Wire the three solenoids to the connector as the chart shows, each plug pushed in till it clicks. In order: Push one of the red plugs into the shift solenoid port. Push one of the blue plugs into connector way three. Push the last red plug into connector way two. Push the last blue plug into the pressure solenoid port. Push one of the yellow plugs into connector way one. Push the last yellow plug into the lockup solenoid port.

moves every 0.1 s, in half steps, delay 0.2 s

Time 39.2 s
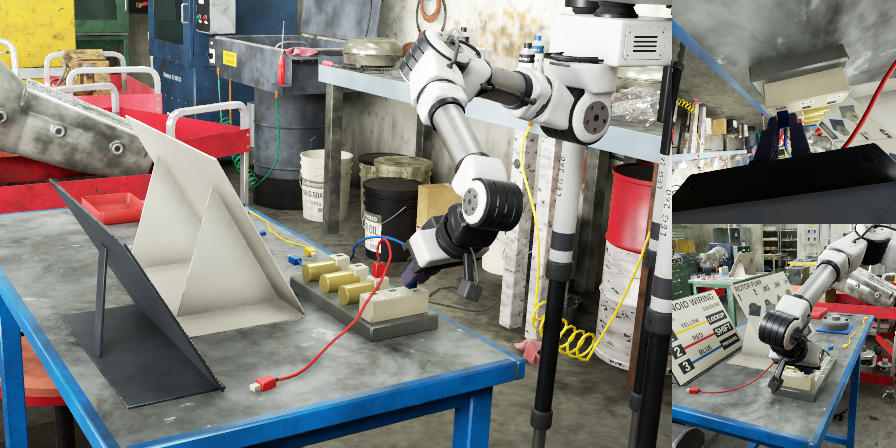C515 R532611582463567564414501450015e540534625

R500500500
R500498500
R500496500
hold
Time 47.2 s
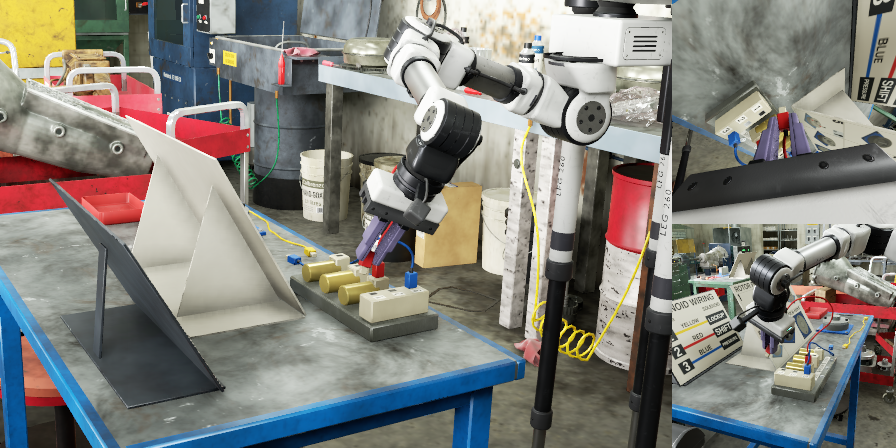C515 R516598568459586531411469467015e534529638

R520518522519492485500
R507520509508496494500
R502524503
R500522500
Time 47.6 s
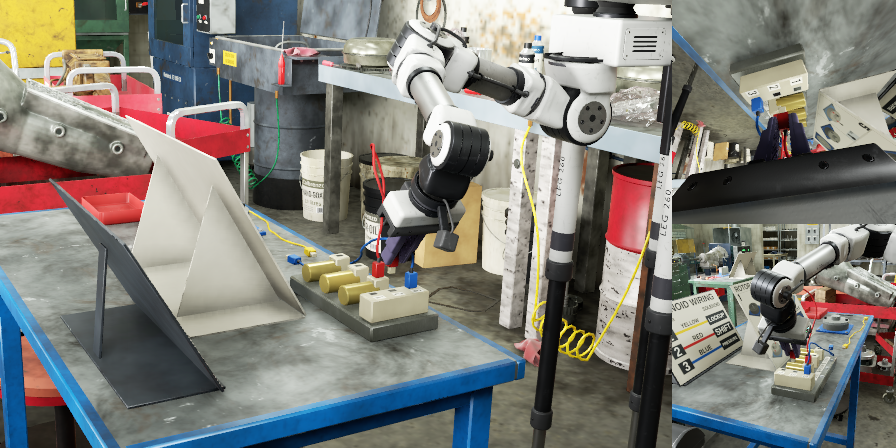C515 R524602577469581550413497450015e535531635

R500516500
R500508500
hold
hold
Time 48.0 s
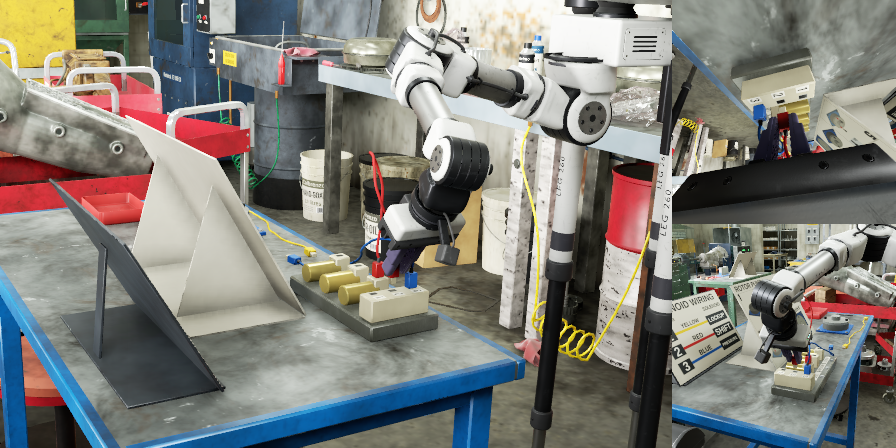C515 R524606578469580551414499450015e535533635

hold
hold
R500504500
R502508499
R502510499
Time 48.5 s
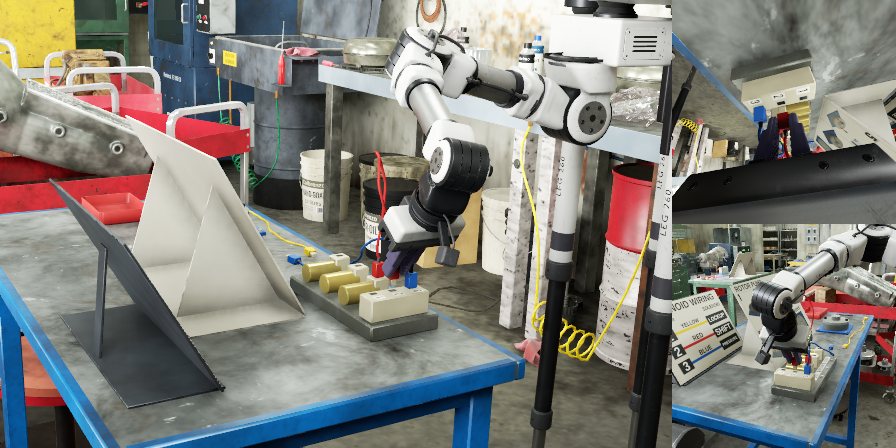C515 R524606578469581551414499450015e535533635

R500508500
R500508500
R500508500
R500508500
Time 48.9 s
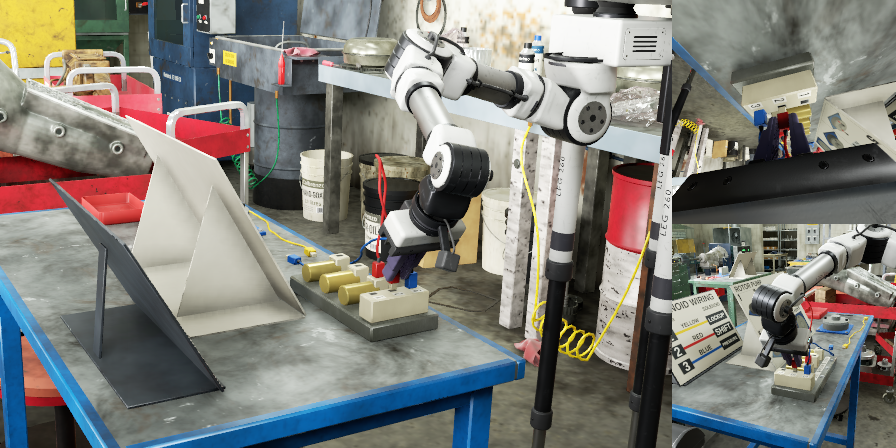C515 R525608578469581551414499450015e535534634

R500506500
R500504500
R500504500
hold
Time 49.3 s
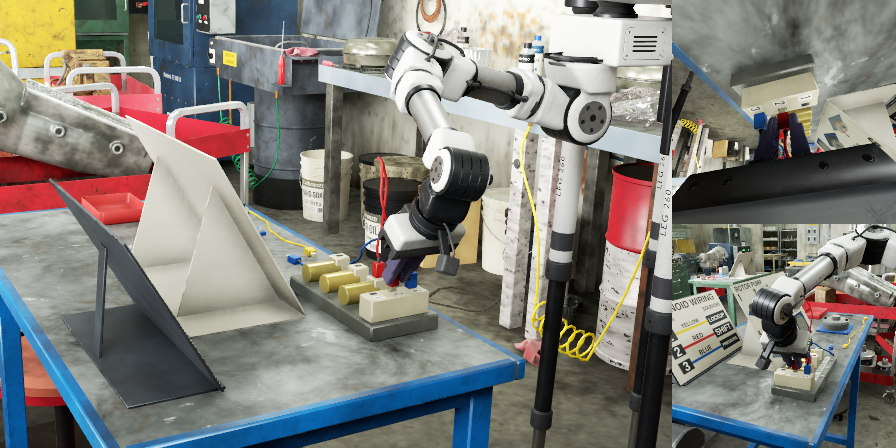C515 R525609578469580551414498450015e534535634

hold
R500512500
R500518500
R500522500
R500522500
R500516500
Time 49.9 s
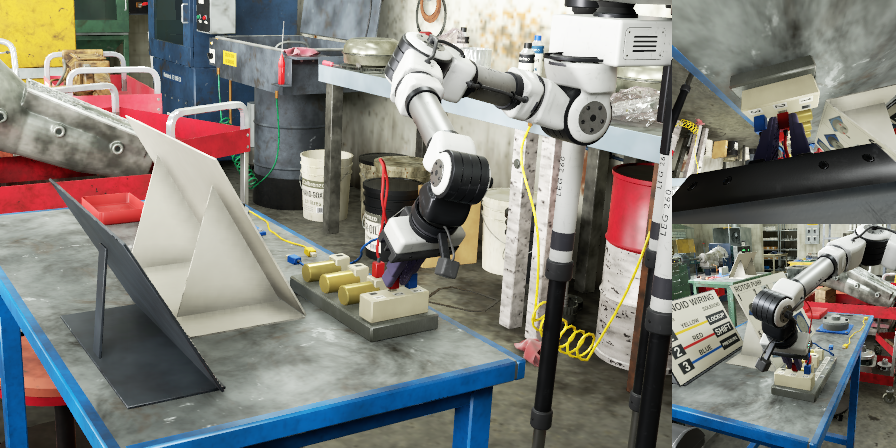C515 R525610578469580551414498450015e534535633

hold
R500510500
R500504500
R500500500
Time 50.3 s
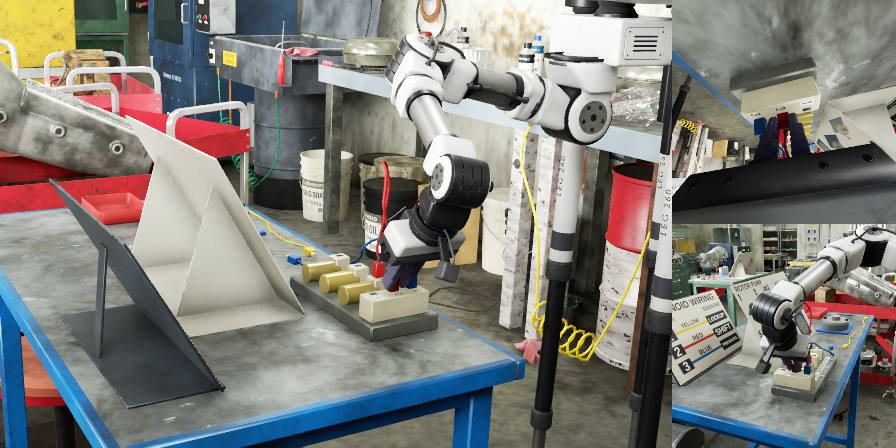C515 R525611578468580551414498450015e534536633

R500496500
hold
hold
R502500499500500500514
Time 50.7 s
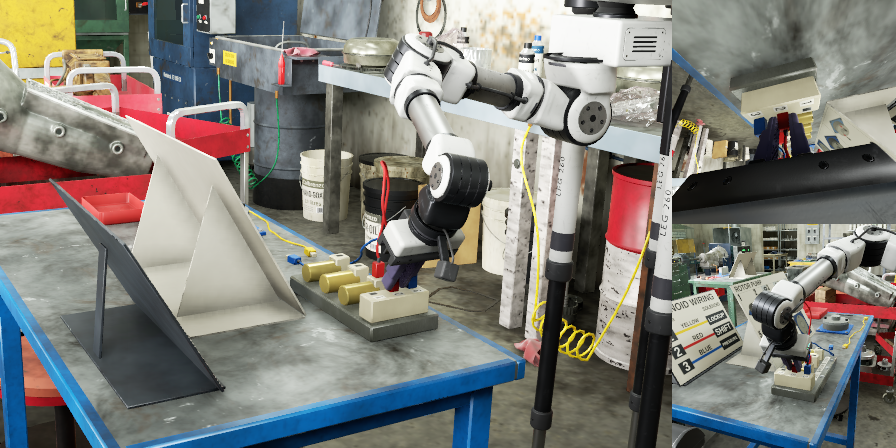C515 R524611578469580551414499450015e534536634

R502502499500500500510
hold
hold
hold
hold
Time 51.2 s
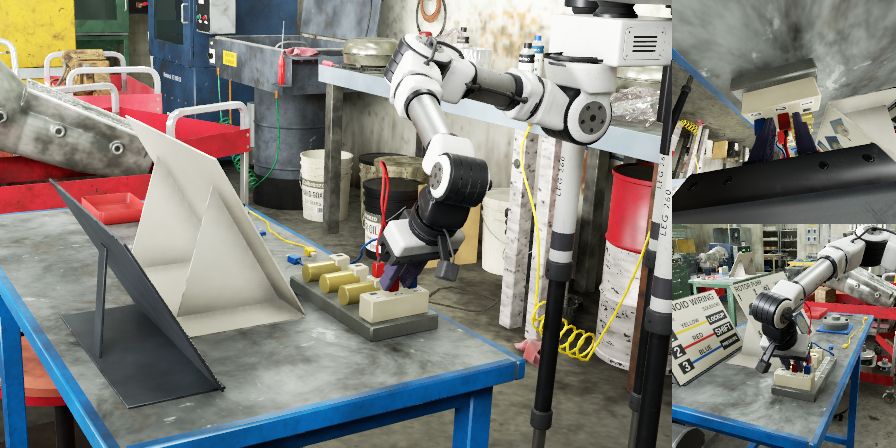C515 R525611578469581550414499450026e534536634

hold
hold
R507478487
R517456474498502501500
R533442477495516509500
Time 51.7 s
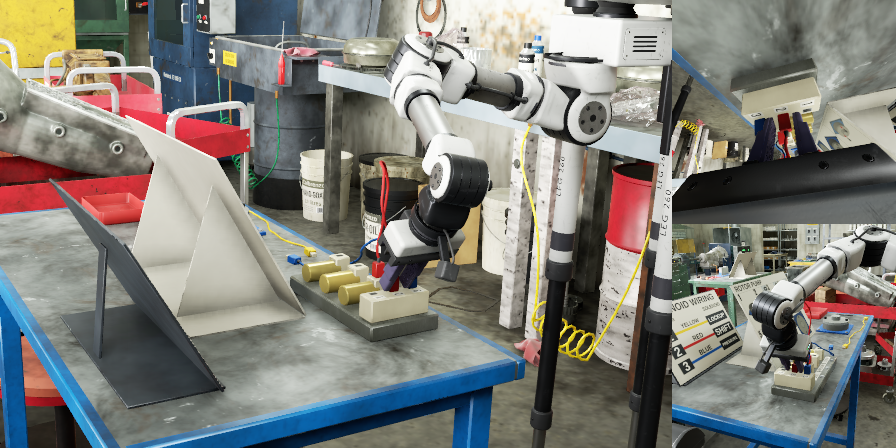C515 R525611578469581551414499450025e534536634

R545442493490532520511
R557446514482550532500
R566456535477564541500
R563470557474572548500
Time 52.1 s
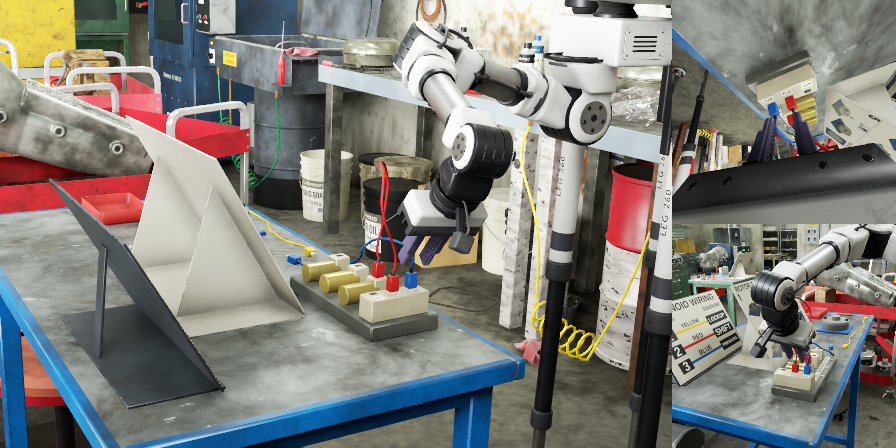C515 R533599574469580551407487465025e538530631

R555486574474574551500
R544500588472576552500e494464553
R534510598472576552500e478490563
R519518605472574552500e475498568
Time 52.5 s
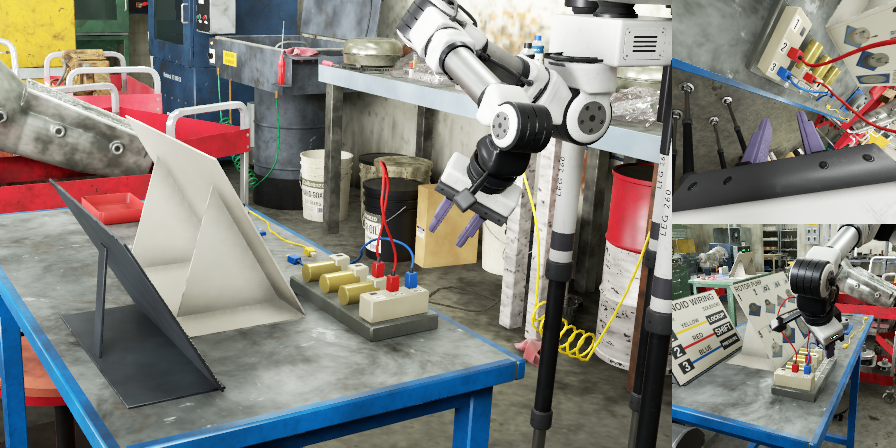C515 R545594587467579551415452520036e539519638

R504522606472574552500e472508575
R487524607472572552500e478502579
R472526606472570552500e477512587
R452526601472568552500e484506589
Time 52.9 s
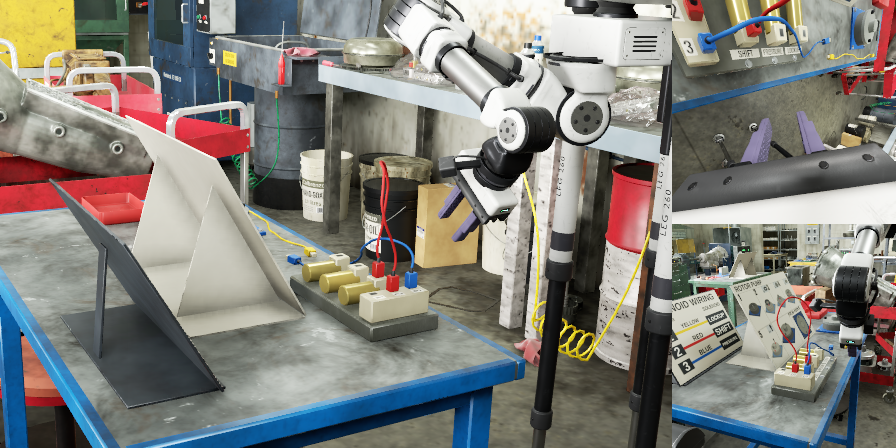C515 R548597609464577553463436568036e534518652

R436528593472564552500e492502587
R420524586475560553500e491516589
R408524577475556550500e493522585
R394524566477550546500
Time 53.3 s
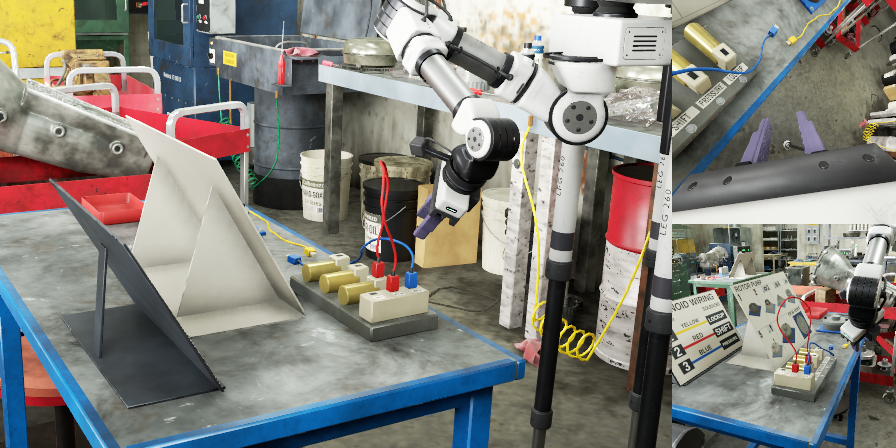C515 R537603630461574555524450583036e531518671

R385524555481544543500
R379528544482538539500
R380532535486532537500
R393538526489522531500
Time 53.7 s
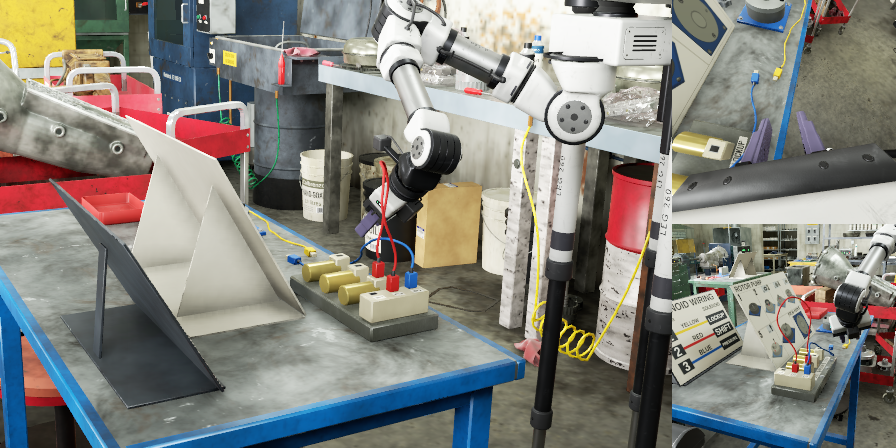C515 R514608644458569558565478573036e530522686

R411542519493514523500
R437540511495508514500
R461532505498504507500
R483518501
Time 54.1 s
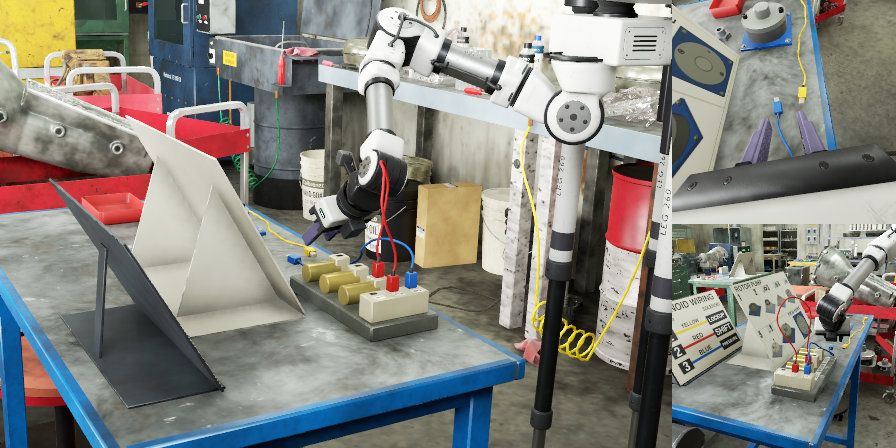C515 R492617650454565561579498562036e528528689

hold
hold
hold
hold
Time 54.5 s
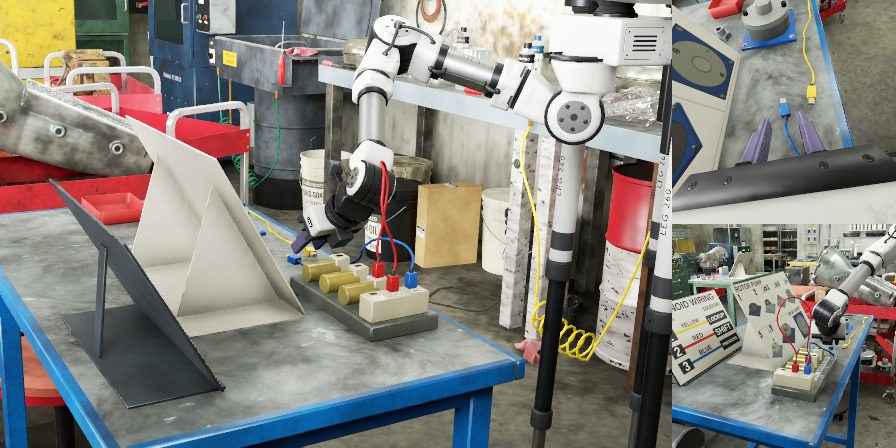C515 R489620650453564561579500561036e527532689

R491514512500498500489
R483526524
R481530528
R483526524
R486522518e498520517
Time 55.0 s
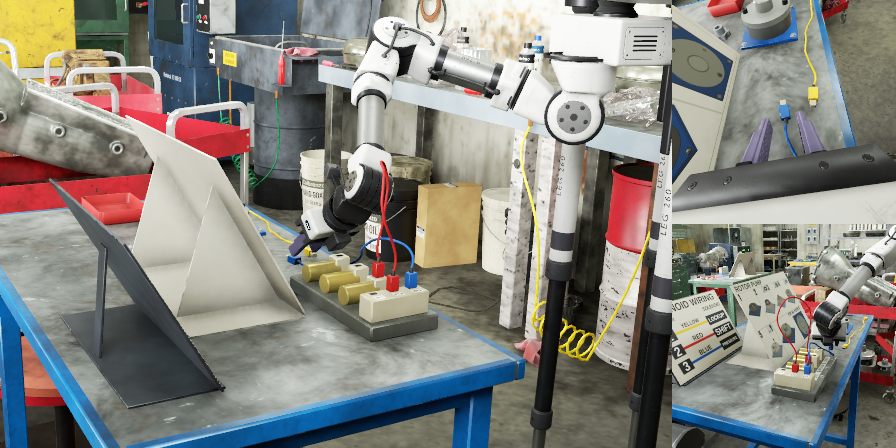C515 R487623652453564560579500562028e527533690

R490514513e498522517
R495508507e500512513
hold
hold
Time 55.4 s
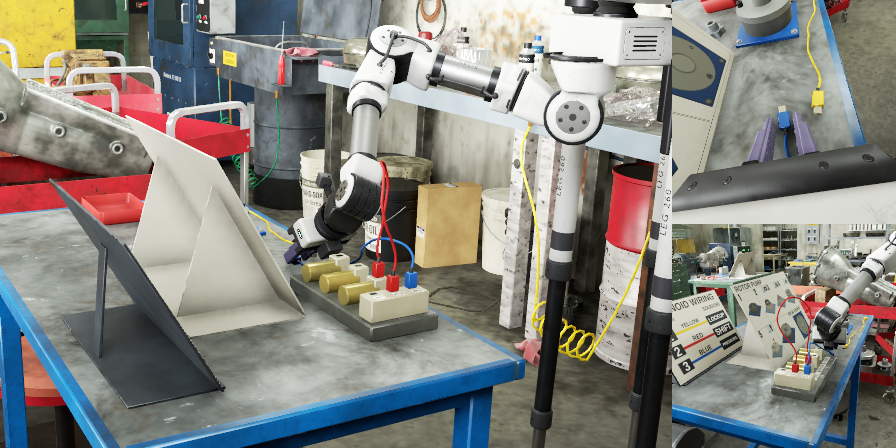C515 R484627656453565560579500562025e526537693

R500498500500500500482
hold
R500500500
hold
hold
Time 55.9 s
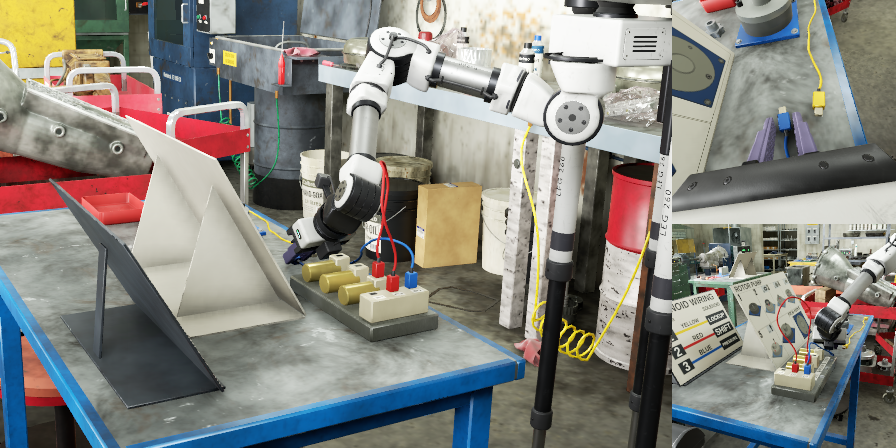C515 R484627657453565560579500562025e526537694

hold
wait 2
R500488500
R502474499
R502456496
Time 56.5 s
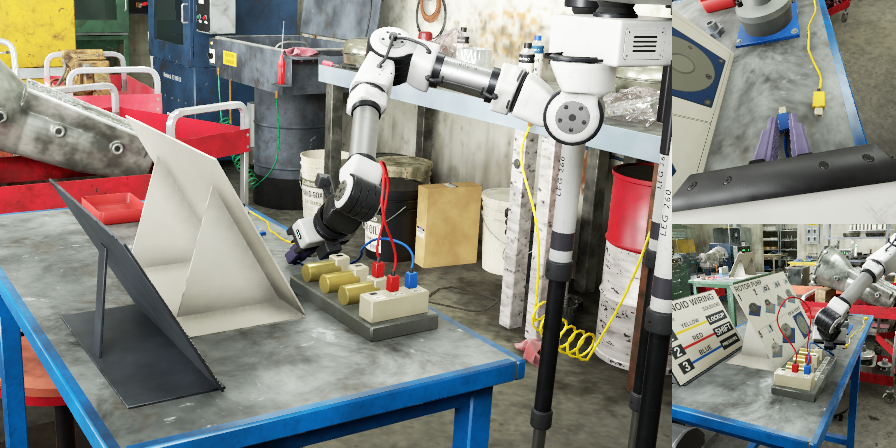C515 R484627657453565560579500562015e526537694

R502448493
R502462496
R502486499
hold
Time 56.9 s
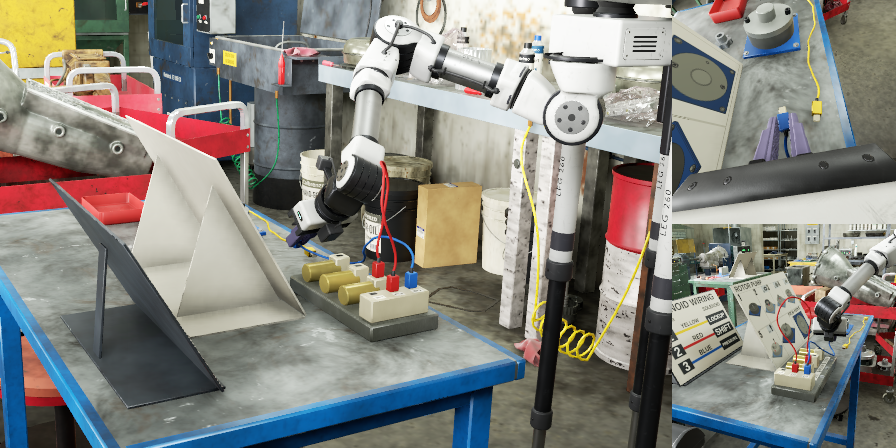C515 R484618656453565560578500562015e528532695

hold
R508492494490498500500
R519482488477496500500e515498549
R537474479462494497500e526508581
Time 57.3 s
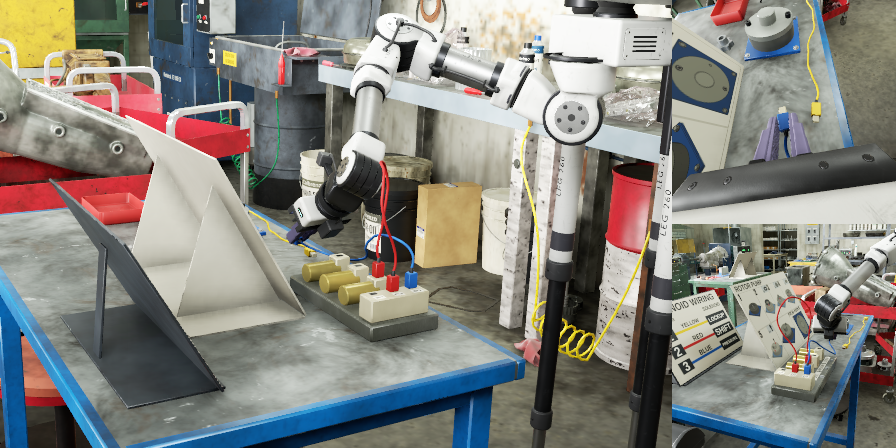C515 R485617655453565560578500562015e529531695

R552470469452492494500e533526601
R561464457446492489500e537538603
R563464448444494483500e538538590
R560466440443496479500e534538572
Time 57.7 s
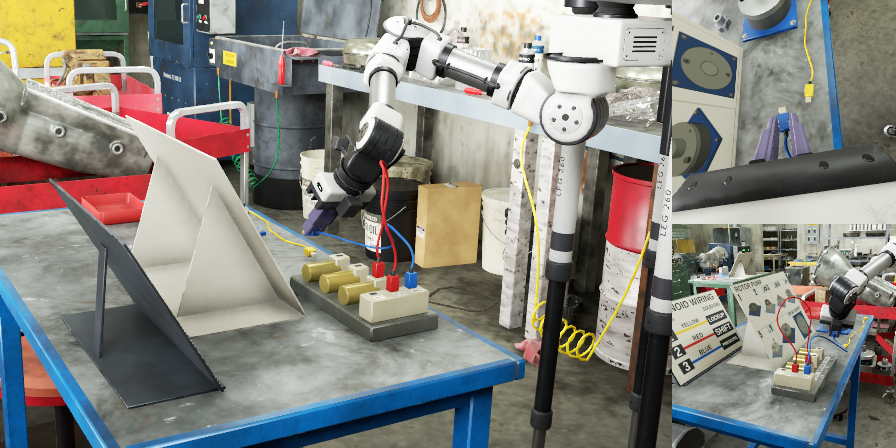C515 R494612650453581536576516563015e534532710

R558470434445496475500e526546556
R550474428448496470500e514550537
R540478425450496463500e506546521
R528482422452498459500
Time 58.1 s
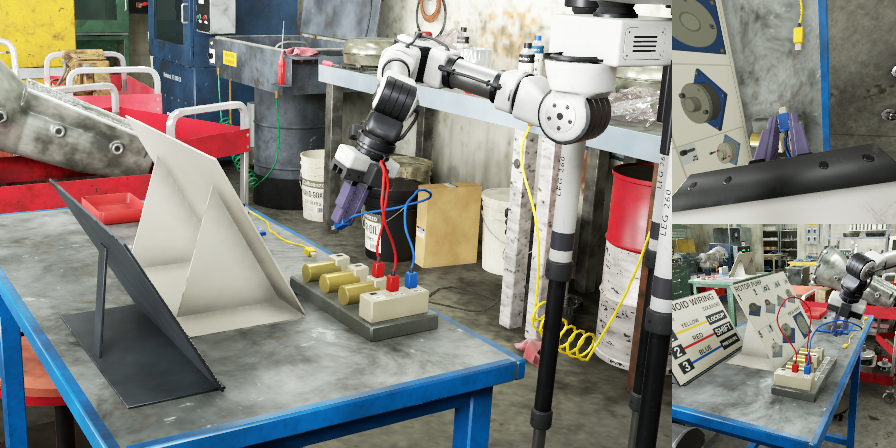C515 R507604637467594498578528556015e540541726

R519484421455496456500
R512492425457496452500
R506498429462496451500
R499504440467494455500
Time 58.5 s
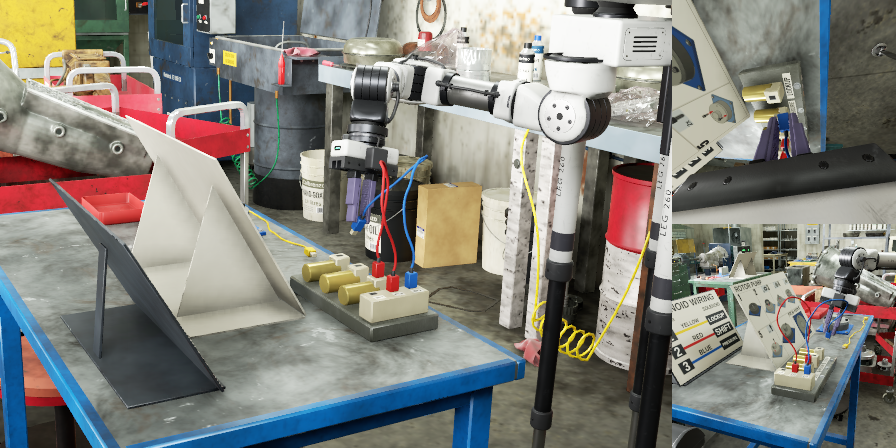C515 R512600621497594466584521550015e540553728

R496508452474494460500
R495510471481496469500
R499512486488498481500
R501518494
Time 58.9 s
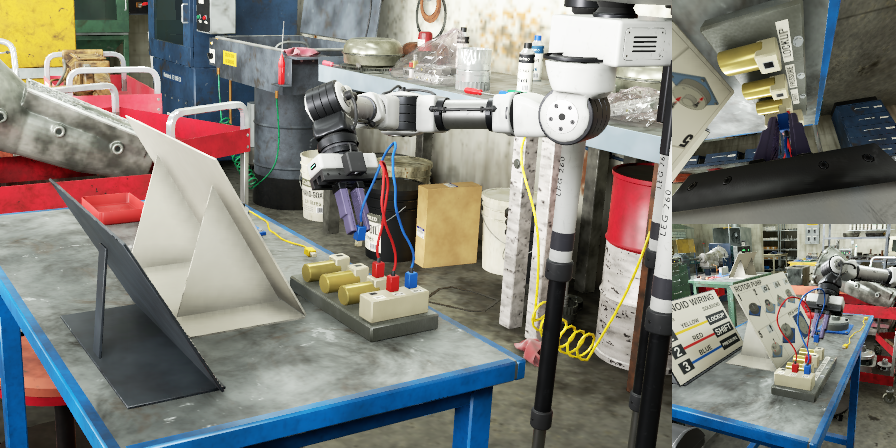C515 R512601609527580447587504550015e536569721

R500522497499500498500
R498520501
R498516501
hold
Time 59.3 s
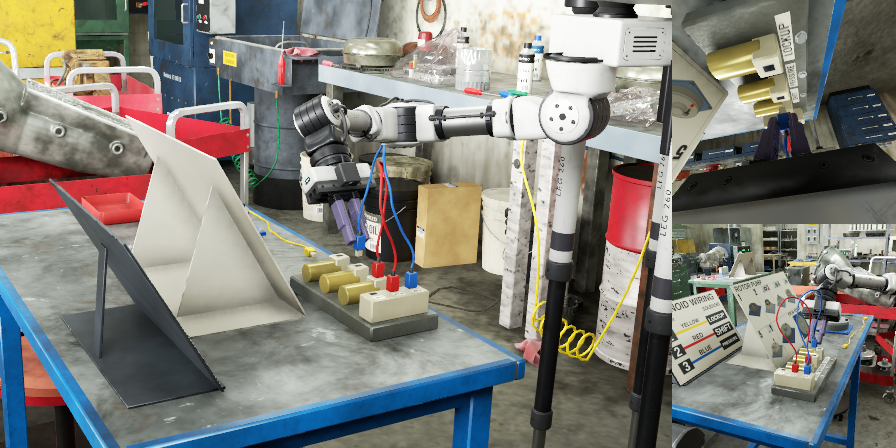C515 R512605608532576444586501550015e535575720

hold
R500500500
hold
R500502500
R500506500
R500508500
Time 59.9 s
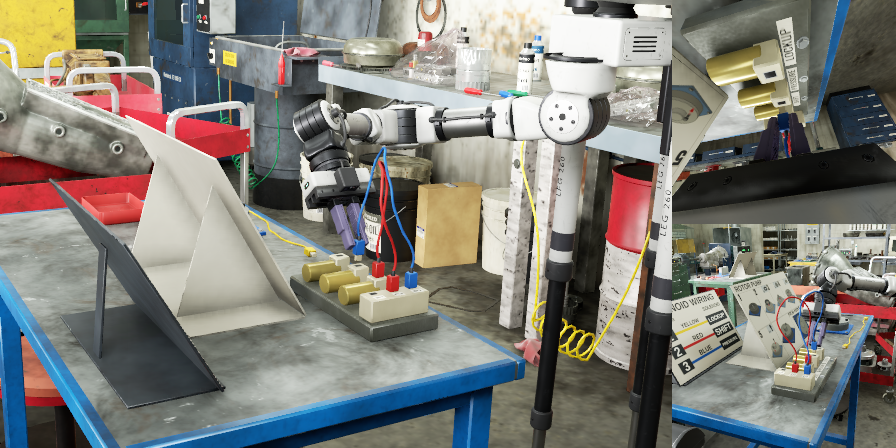C515 R512607608532577444586501550015e536576720

R500508500
R500508500
R500508500
R500508500
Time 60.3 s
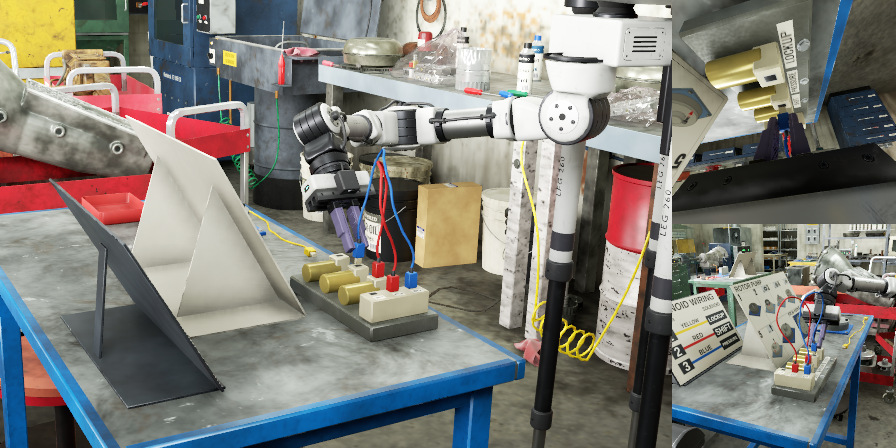C515 R512608608532577444586501550015e536576720

R500506500
R500506500
R500506500
hold
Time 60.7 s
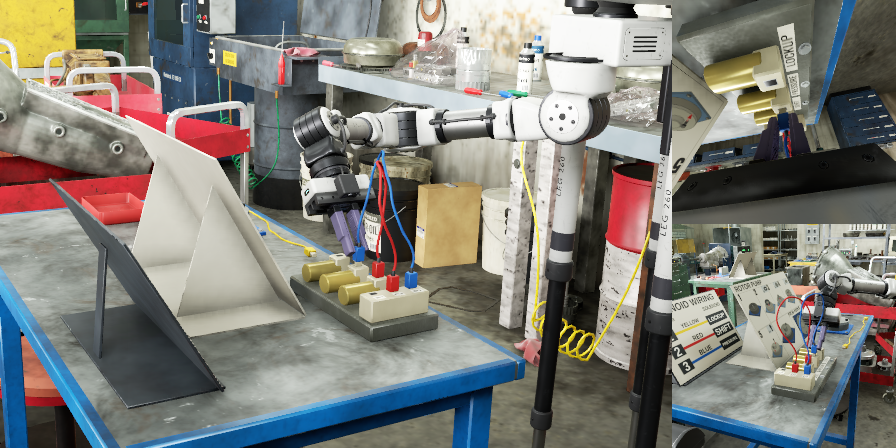C515 R512609608532576444586501550015e536577720

hold
hold
R500510500
R500518500
R500522500
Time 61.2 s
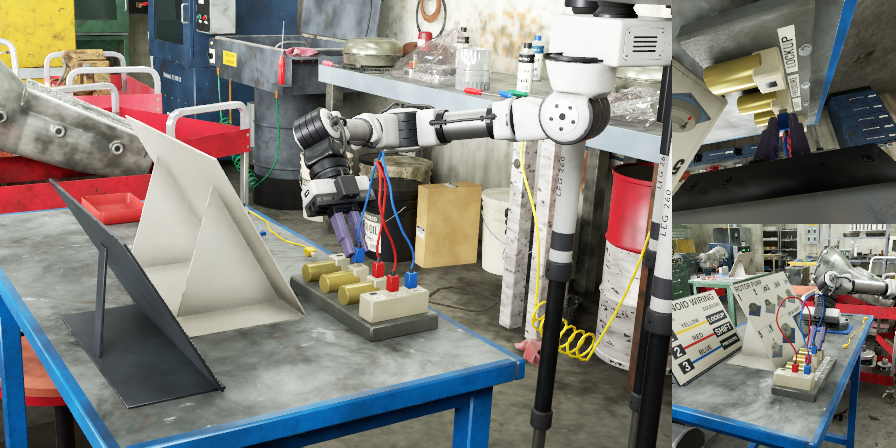C515 R512610608532576444586501550015e536577720

R500524500
hold
hold
R500510500e499506496
